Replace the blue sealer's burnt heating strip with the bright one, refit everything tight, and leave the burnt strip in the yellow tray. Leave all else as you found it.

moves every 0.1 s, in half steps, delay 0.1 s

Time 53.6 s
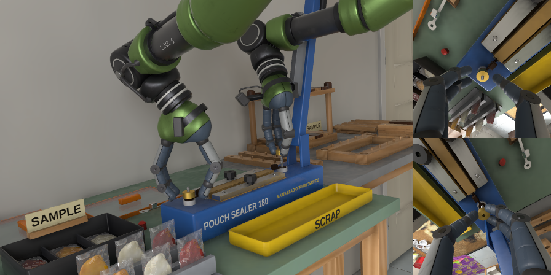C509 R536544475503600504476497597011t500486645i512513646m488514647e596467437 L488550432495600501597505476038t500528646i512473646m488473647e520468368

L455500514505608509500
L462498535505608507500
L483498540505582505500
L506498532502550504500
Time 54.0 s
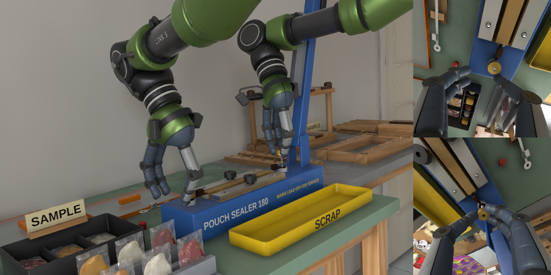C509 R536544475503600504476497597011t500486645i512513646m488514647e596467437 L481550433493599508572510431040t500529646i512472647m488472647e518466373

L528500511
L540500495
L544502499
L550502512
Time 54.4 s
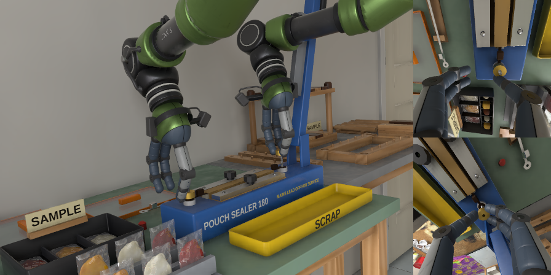C509 R536544475503600504476497597011t500486645i512513646m488514647e596467437 L482550436493599510555512417039t500528645i512472647m488472647e518466374

L549500520
L540500513
L508500487t500495499
L475502461
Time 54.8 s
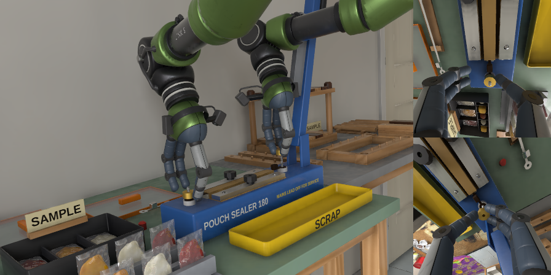C509 R536544475503600504477497597011t500486645i512513646m488514647e596467437 L489549438493599510554512417042t500531646i512472647m488472647e521466374

L444502471t500499500
L433502498
L454502520
L487500524
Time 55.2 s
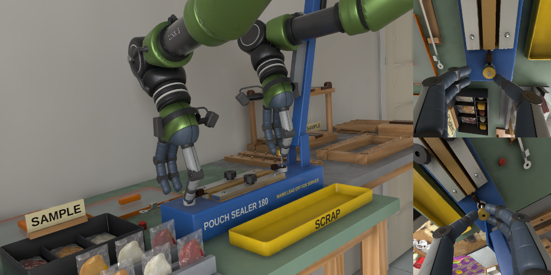C509 R536544475503600504477497597011t500486645i512513646m488514647e596467437 L483550434493599510555512417040t500529645i512472647m488472647e520467372

L519500510
L538500495
L546500500
L552500512
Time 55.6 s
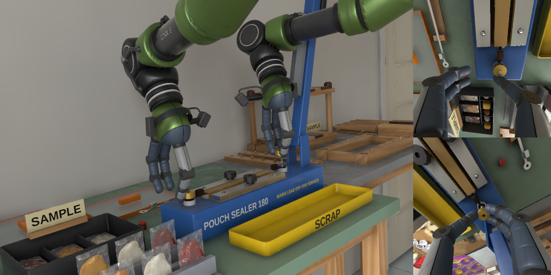C509 R536544475503600504476497597011t500486645i512513646m488514647e596467437 L481550436493599510555512417039t500528645i512472647m488472647e518466374

L551500520
L540500513
L508502487t500496499
L475502463
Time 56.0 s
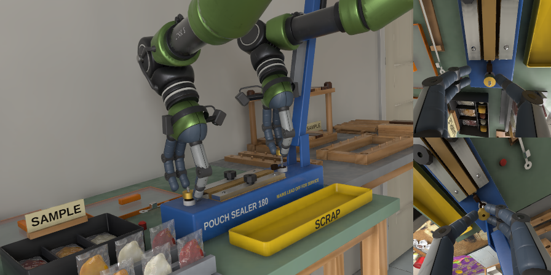C509 R536544475503600504477497597011t500486645i512513646m488514647e596467437 L489549438493599510554512417042t500531646i512472647m488472647e521466374

L444502473
L433502498
L454502518
L487502522
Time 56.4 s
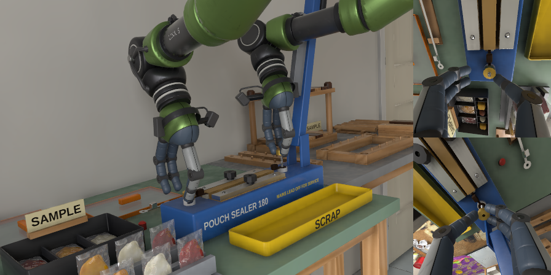C509 R536544475503600504477497597011t500486645i512513646m488514647e596467437 L483549434493599510555512417040t500529645i512472647m488472647e520467372

L519500508
L538500495
L546500500
L552500512t500502501
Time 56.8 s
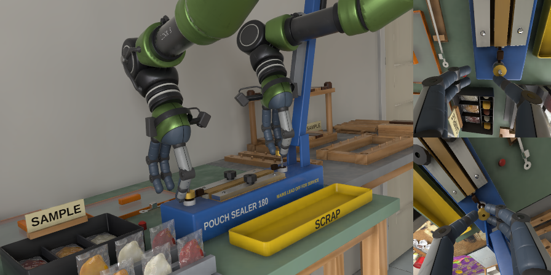C509 R536544475503600504476497597011t500486645i512513646m488514647e596467437 L481550436493599510555512417039t500528645i512472647m488472647e518466374

L551500520
L542500517
L529502509t500496500
L516502500
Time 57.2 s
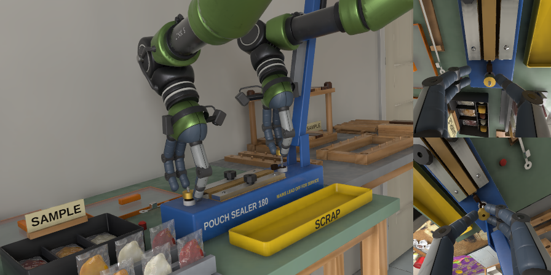C509 R536544475503600504477497597011t500486645i512513646m488514647e596467437 L489549438493599510554512417042t500531646i512472647m488472647e521466374

Lt500499499
hold
hold
hold
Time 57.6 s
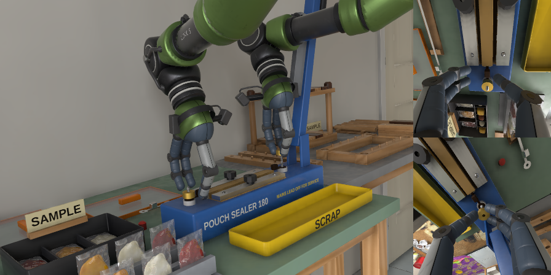C509 R536544475503600504477497597011t500486645i512513646m488514647e596467437 L491549438493599510555512417040t500529645i512472647m488472647e522467373

L499502494498462498500t500496500i500504500m500505500
L496504486495426495500i500505500
L493504479493394491500t500496500m500505500
L493504475493384489500t500499500i500501500m500502500
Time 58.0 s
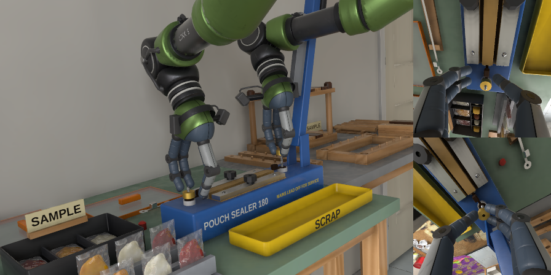C509 R536544475503600504476497597011t500486645i512513646m488514647e596467437 L490549437493599508566511426035t500527645i512475646m488475647e521467373

L493502477495394489500t500494499i500504499m500505499
L492502483497414490500t500498500i500502500m500502500
L495500489497444494500t500493498i500506498m500506498
Lt500501501i500499501m500498501
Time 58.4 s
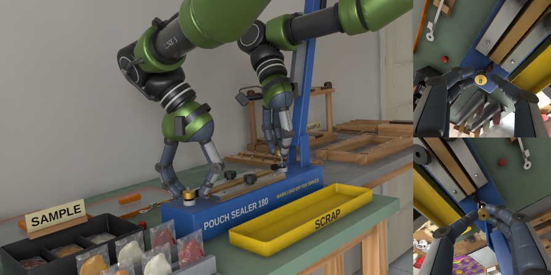C509 R536544475503600504476497597011t500486645i512513646m488514647e596467437 L489550434495600502594506468028t500523645i512477646m488478646e520468369

hold
Lm500497501
Li500499500
L502502498t500501500
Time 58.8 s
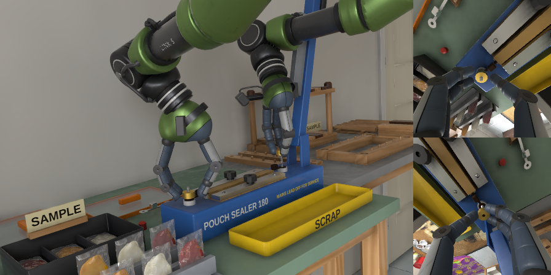C509 R536544475503600504476497597011t500486645i512513646m488514647e596467437 L489550433497600500599503485028t500523646i512478647m488478647e520468368

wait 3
L500502498
hold
hold
Lt500495500i500505500m500506500
hold
Lt500495500
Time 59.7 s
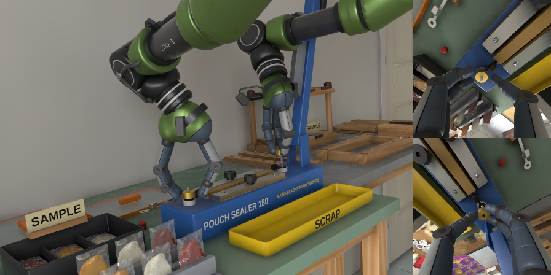C509 R536544475503600504476497597011t500486645i512513646m488514647e596467437 L489550433497600500599503485028t500523646i512478646m488479647e520468368

Lt500495500i500505500m500506500
Lt500495500i500505500m500506500
Lt500499500i500505500m500506500
Li500505500m500506500
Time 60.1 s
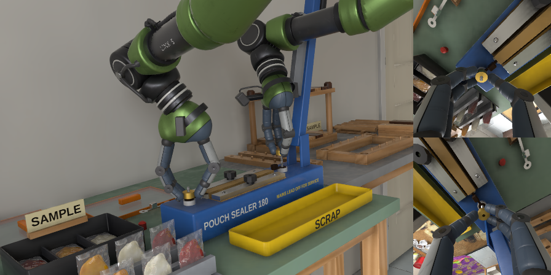C509 R536544475503600504476497597011t500486645i512513646m488514647e596467437 L489550433497600500599503485016t500517646i512484647m488486647e520468368

Lt500492497i500505498m500505498
Lt500484494i500509496m500510495
Lt500479490i500513494m500513493
L502500500t500480491i500514494
L502498500i500515494
L500496500
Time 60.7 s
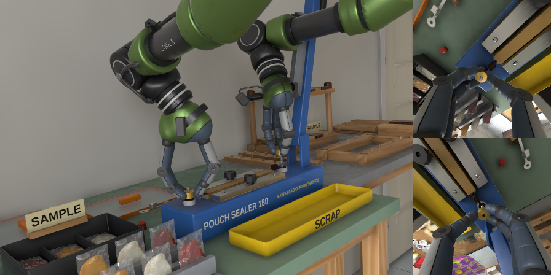C509 R536544475503600504476497597011t500486645i512513646m488514647e596467437 L489550433497600500599503485010t500515645i512486646m488490646e520468368

L500494500
L500492500
L500490500
L502488500
L502482500
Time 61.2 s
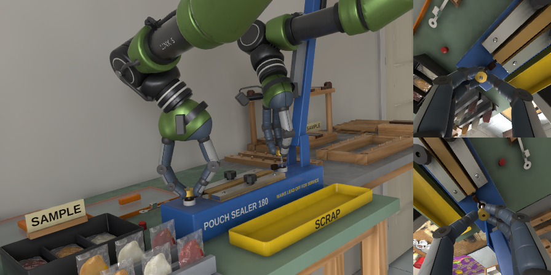C509 R536544475503600504476497597011t500486645i512513646m488514647e596467437 L489549433497600500599504485010t500515645i512486646m488490646e521468367

L500478500
L500474498
L500478498
hold
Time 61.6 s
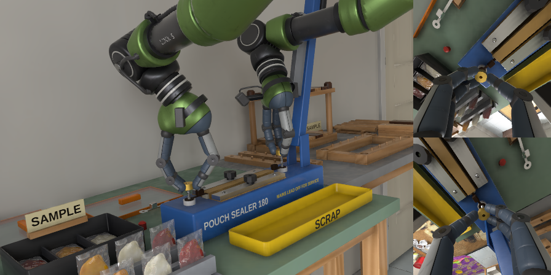C509 R536544475503600504476497597011t500486645i512513646m488514647e596467437 L489546433497600500599503485010t500515645i512486646m488490646e521468367

Li500516493m500512495
hold
L502500498
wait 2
R494484497507506507500 L500484502500494500500
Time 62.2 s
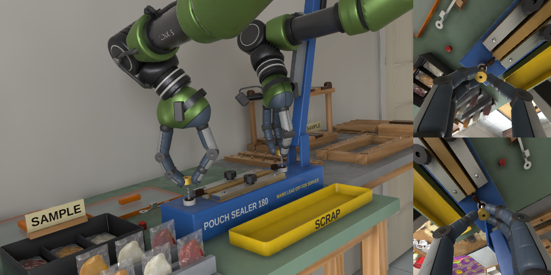C509 R536544475503600504476497597011t500486645i512513646m488514647e596467437 L489544433497600500599503485010t500515645i512486646m488490646e521468366

R479468493514516512500 L497470506500486500500
R448466484509540509500 L488470518500464500500
R417478478500564504500 L481484526500444500500
R390490477492584497500 L474498535500424500500
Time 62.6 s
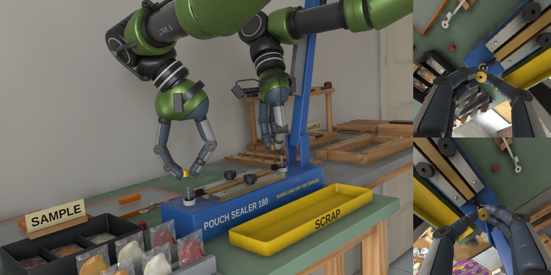C509 R532540474499600509488491599011t500486645i512513646m488514647e598468435 L488540434496600500600504495010t500515645i512486646m488490646e522469366

R383500480487596496500i500492497m500490496 L469508542502412500500
R398506488489602495500t500512496i500491497m500488496 L467512544502406500500
R421510500494604499500t500513494i500490496m500487495 L469512544502404500500
R443512509496606500500 L469510544500404500500
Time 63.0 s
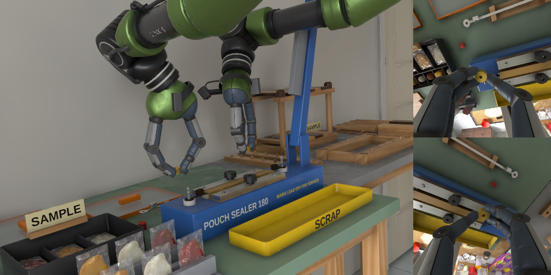C509 R515540472505600503536495593011t500486645i512513646m488514647e589465439 L483541441497600498592504540010t500515645i512486646m488490646e520468367

R456514516498606502500 L471510544500404500500
R458516521500606504500 L469510546502404502500
R460522523500602502500 L471518544502408502500i500517492
R462542521502592502500 L474548537502424502500
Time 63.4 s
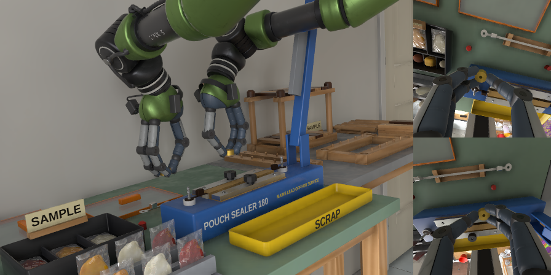C509 R507541474506600499581496559010t500486645i512513646m488514647e588465439 L478542448498600496560504580010t500514644i512486646m488490646e519468368

R468568516500578502500 L481580526502442502500
R479594511502554502500 L490604515500466500500
R489610505 L495606507
R498602502 L500590500
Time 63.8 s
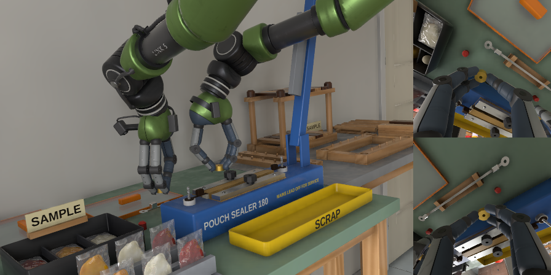C509 R502552476505600497597496523010t500486645i512513646m488514647e586464440 L475554452500600496533504594010t500514644i512486646m488490646e517466371

R502584500 L502570498502498502500
R504558500 L502548498
R504538500 L502532498t500486494i500515493m500509496
Rt500511496i500491496m500489496 L502518500t500489496i500513495m500507498
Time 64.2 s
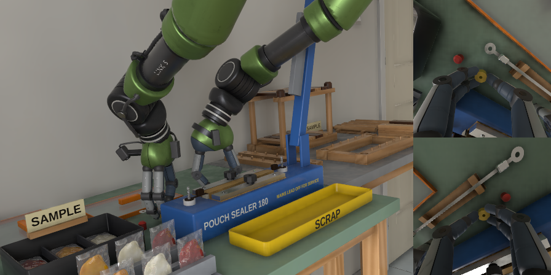C509 R502564477504600497598496520010t500486645i512513646m488514647e577459444 L475565452499600497532503595010t500514644i512486646m488490646e513464377

R502512500t500508497i500493497m500490496 L502510498
hold
Rt500509497 Lt500488496i500514494m500509497
Ri500492497 Lt500489496i500513494m500508497
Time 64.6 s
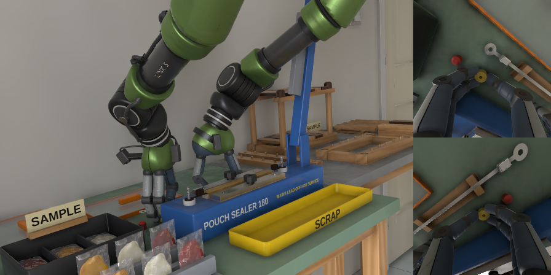C509 R502566477504600498598496520011t500486645i512513646m488514647e575457446 L474566452499600497532503595010t500514645i512486646m488489647e512463378

Rt500511496i500491497m500488496 Lt500487495i500514494m500509496
Rt500509497i500493497m500491497 Lt500489496i500512495m500507497
Rt500503499i500498499m500497499 Lt500496499i500504499m500503499
Rt500499500i500501500m500501500 Lt500501500i500499500m500499500
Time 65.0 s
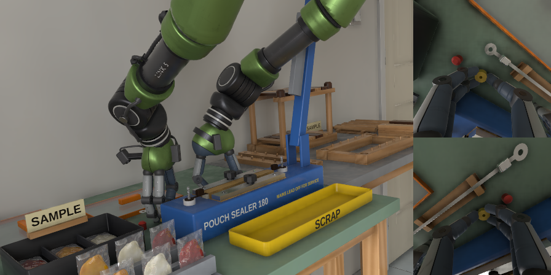C509 R502566477504600498598496520011t500486645i512513646m488515647e575457446 L474566452499600497532503595010t500515645i512486646m488489646e512463378

Rt500497500i500502500m500502500 Lt500502500i500498500m500498500
Rt500496500i500503500m500503500 Lt500504500i500497500m500497500
Rt500495500i500504499m500503499 Lt500505501i500497500m500496500
Rt500488501i500510500m500509499 Lt500512501i500491500m500486500
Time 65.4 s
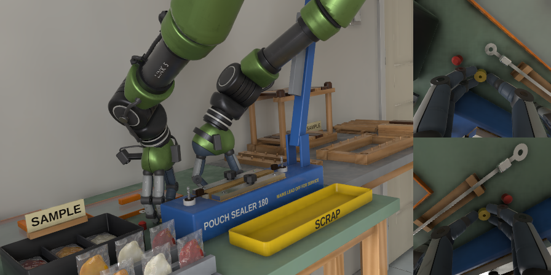C509 R502566477504600498598496520016t500484644i512516647m488518647e575457446 L474566452499600497532503595015t500516644i512482647m488487647e512463378

Rt500486501 Lt500514501i500490500m500485500
Rt500486501m500506500 Lt500515501i500494500m500490500
Rt500490501i500502500m500502500 Lt500512501i500498500m500497500
R500500498t500493501 L502502500t500509501i500501500m500501500
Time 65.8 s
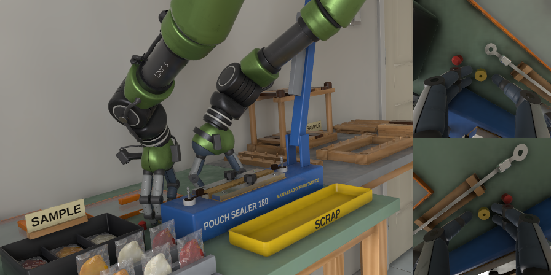C509 R502566477504600498598497520036t500473645i512525647m488525646e575457446 L474566452499600497532503595037t500528645i512474647m488474647e512463378

R500480498 L502484500
R500452498 L502462500
R500410500t500503500 L502430500t500498500
R508380497t500506500 L504404498t500493500
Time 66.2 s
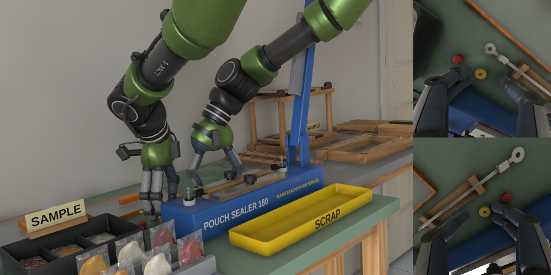C509 R501562477504600497598496520041t500467646i512525646m488525646e578459444 L474563452499600497532503595043t500534646i512475647m488475647e513464377

R525366489500496500500 L514386496498508500500t500492500
R550374478500488500500 L532384496498520500500
R588410463500478502500 L564412494496542502500
R621448449500470502500 L596448492496564502500
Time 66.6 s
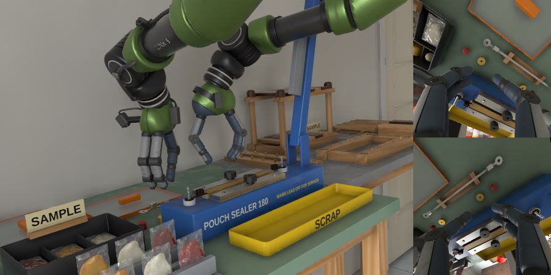C509 R505543475504600498597497523035t500473646i512525646m488525646e590466437 L477546452499600497537503593035t500527646i512475647m488475647e519467370

R644478438500464502500 L622478491494582503500
R653492431500460502500 L634492490494590503500
R657498430500460502500 L638498489496594502500
R654500429500460504500 L638504489496594502500
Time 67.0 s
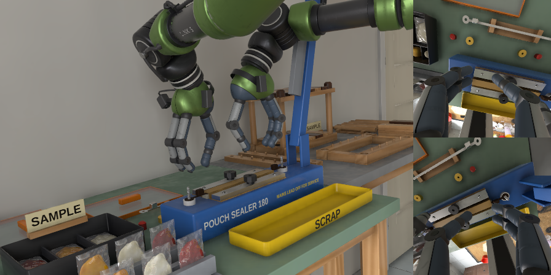C509 R526538466502600499591498541035t500473646i512525646m488525646e609471426 L495541451495600495571507570035t500526646i512475647m488475647e524469366

R651500431500460504500 L628514490498586502500
R643498434500462502500 L610526491498576502500
R624498443500468502500 L576542493498552502500
R599500454500474500500 L542552495
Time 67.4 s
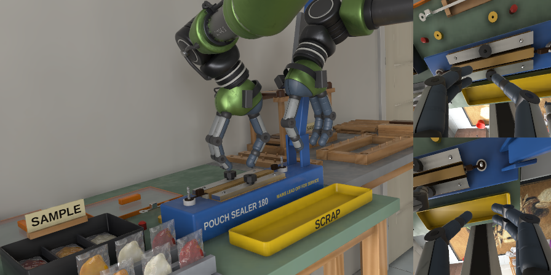C509 R549537456500600500581500559035t500473646i512525646m488525646e627471412 L514543450491600497594510531035t500526646i512475647m488475647e528469365

R565500470500482500500 L518544498
hold
R513502492
hold
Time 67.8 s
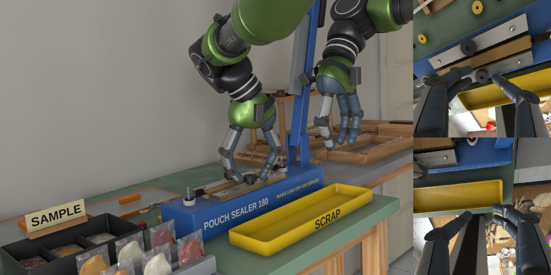C509 R560537452500600500575500566035t500473646i512525646m488525646e634469404 L517549449490599498597510523034t500526646i512475647m488475647e529469367

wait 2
Lt500496500i500504500m500504500
Lt500495500i500505500m500505500
Li500505500m500505500
Lt500495500i500505500m500505500
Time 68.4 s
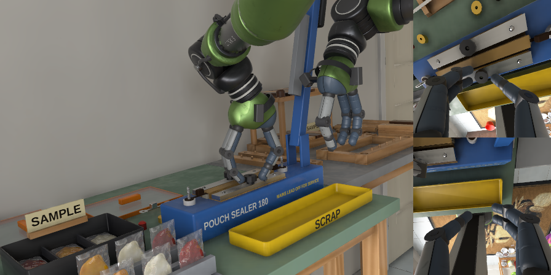C509 R560537451500600500575500567035t500473646i512525646m488525646e634469404 L517549450491600498597510523029t500523645i512477647m488477647e529469367

Lt500495500i500505500m500505500
Li500505500m500505500
Lt500495500i500505500m500505500
Lt500501500i500505500m500505500
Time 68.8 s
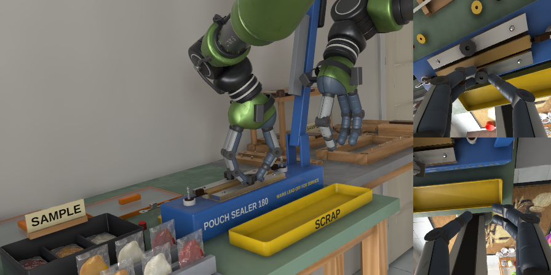C509 R560537452500600500575500567035t500473646i512525646m488525646e634469404 L517549449491600498597510523019t500519645i512483647m488483647e529469367

Lt500499500i500501500m500501500
Lt500484493i500512495m500512495
Lt500470484i500523489m500522489
Lt500462475i500530483m500530484
L500502498500492500500m500528485
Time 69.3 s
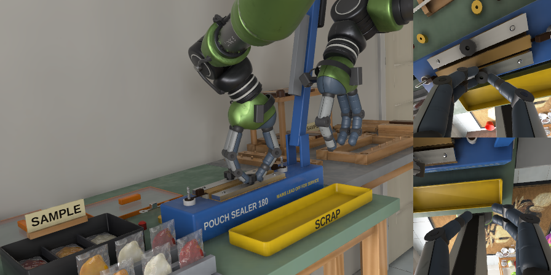C509 R560537452500600500575500567035t500473646i512525646m488525646e634469404 L517550449491600498597510524013t500516645i512486646m488487646e529469367

L498500498500454500500t500465477i500530484
L496500499500408500500t500465478
L496500499500372500500
L496500499502360500500
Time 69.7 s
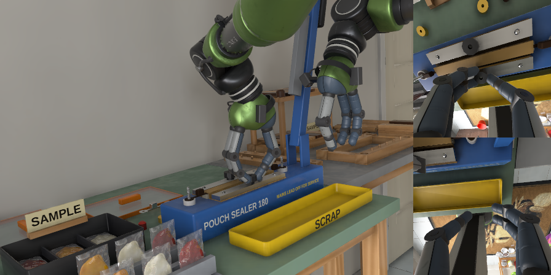C509 R560537452500600500575500567035t500473646i512525646m488525646e634469404 L517550450491599496591510540012t500515644i512486646m488487646e530470365

L498500498502390500500
hold
hold
L500500496502490500500
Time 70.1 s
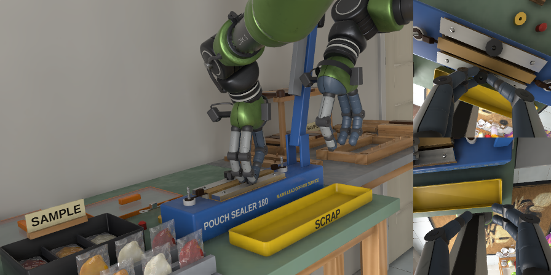C509 R560537452500600500575500567035t500473646i512525646m488525646e634469404 L517550450495599491551510585011t500515644i512486646m488487646e532471359

hold
hold
Lt500473485i500523489m500522490
Lt500490496i500508497m500508497
Lt500501500i500499500m500499500
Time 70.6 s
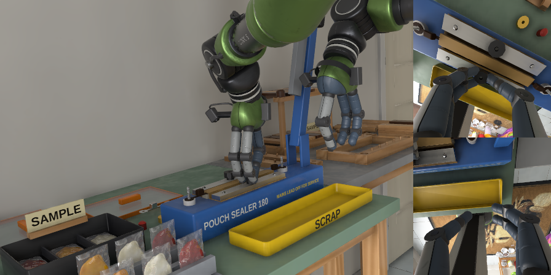C509 R560537452500600500575500567035t500473646i512525646m488525646e634469404 L517550450495600492548510587012t500515644i512486646m488487646e532471358

Lt500502500i500498500m500498500
Lt500502500i500497500m500497500
Lt500502500i500496500m500496500
Lt500511500i500487500m500487500
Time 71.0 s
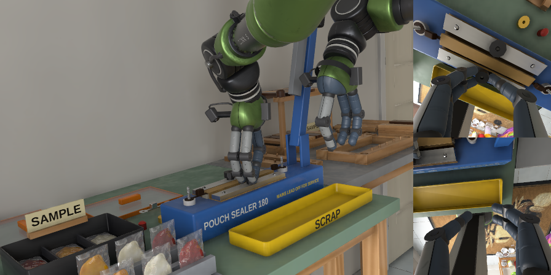C509 R560537451500600500575500567035t500473646i512525646m488525646e634469404 L517550450495600492548510587019t500520644i512484646m488485646e532471358

Lt500513500
Lt500513501i500491500
Lt500510501
Lt500507501
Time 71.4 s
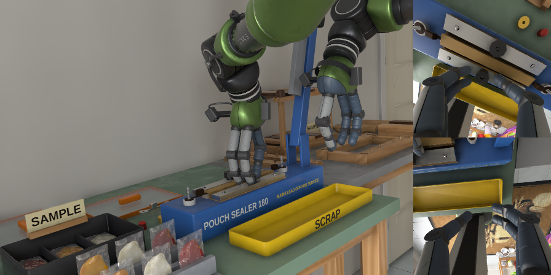C509 R560537451500600500575500567035t500473646i512525646m488525646e634469404 L517549449495600492548509587040t500530644i512473646m488474646e532471358

hold
R500502500500498500500 Lt500504501
R500502500500488500500 L507500493500502500500t500503501
R500502500500474500500 L512496486498504502500t500502501
R502504500502458502500 L519496477496508502500t500500501
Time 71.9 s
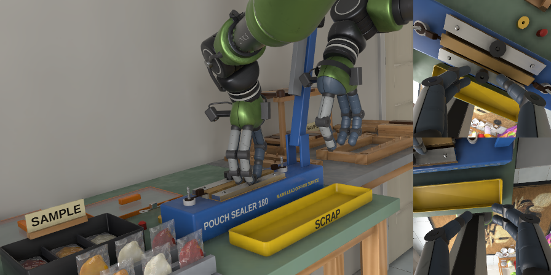C509 R560537452500600500574500567035t500473646i512525646m488525646e634469404 L517549449496600492548509587046t500535645i512472646m488472646e532471358

R502504500504446503500 L520498469496510502500t500498500
R504506500509436505500 L514500464496512502500t500494500m500500501
R504506498511426507500 L501502462498512502500
R504506498515420506500 L487500473
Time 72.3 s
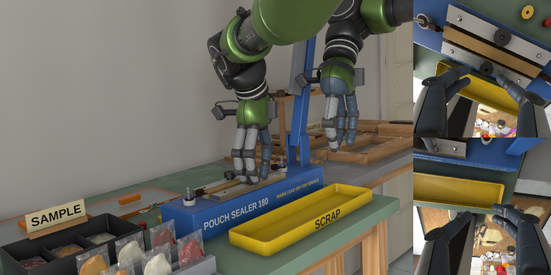C509 R560538452499600502555499584035t500473646i512525646m488525646e632469406 L520549446494599490552511585045t500534646i512472646m488472646e533471354

R502506498515418506500 L476502487498504500500t500498500
R502506500517416504500 L473500511
R502508500518416502500 L473500529
R502508500520416502500 L465500530t500499499
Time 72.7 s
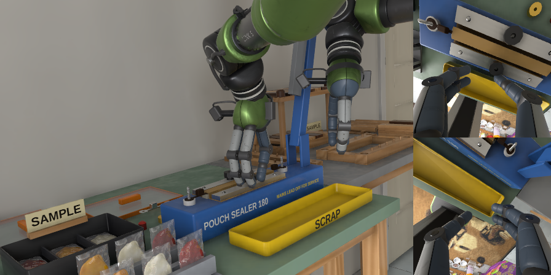C509 R560538452493599508515493599035t500473646i512525646m488525646e631470408 L517549443493599490555512583042t500530646i512472646m488472647e533471353

R502508500520418500500 L454502522t500496499
R502508500522418499500 L454504516t500494499
R502506498524418497500 L468504516t500492499
R502506498524418495500 L504502516t500491499
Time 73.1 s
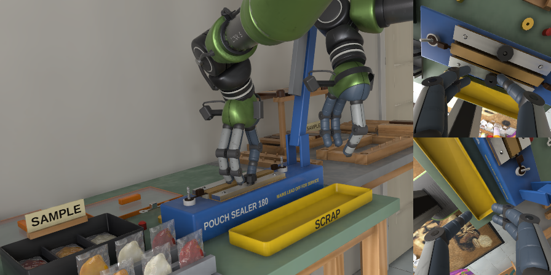C509 R561539453487598515471482594035t500473646i512525646m488525646e631470410 L513548447494599489555512583046t500534646i512472646m488472647e531471358

R502506498523418493500 L532502514t500490499
R498508500525418491500 L545502486t500491498
R498508502525418489500 L545504452t500494499
R502508500523420487500 L522502447
